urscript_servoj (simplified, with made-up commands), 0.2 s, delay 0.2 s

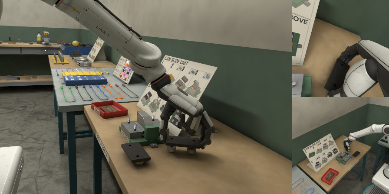R joints -7 17 109 -51 34 58, 682 16 48, 0 0 -100, 89 -45 0, 102, tips 22 6 177, 33 129 178, 9 129 178, -14 58 82, -31 58 73. Torso joints 457. Base. Camera 316 -655 389, 32 91 -26, 95 -32 4
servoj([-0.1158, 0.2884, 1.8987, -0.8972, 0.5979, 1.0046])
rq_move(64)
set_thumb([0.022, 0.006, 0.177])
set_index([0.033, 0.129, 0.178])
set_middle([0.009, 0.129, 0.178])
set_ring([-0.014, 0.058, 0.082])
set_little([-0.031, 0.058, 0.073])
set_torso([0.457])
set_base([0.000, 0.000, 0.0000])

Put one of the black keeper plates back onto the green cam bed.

servoj([-0.1224, 0.2752, 1.8875, -0.8844, 0.6298, 0.9806])
rq_move(92)
set_thumb([0.023, 0.038, 0.175])
set_index([0.033, 0.115, 0.179])
set_middle([0.008, 0.113, 0.176])
set_ring([-0.014, 0.062, 0.080])
set_little([-0.030, 0.059, 0.073])
set_base([0.000, 0.000, -0.0004])
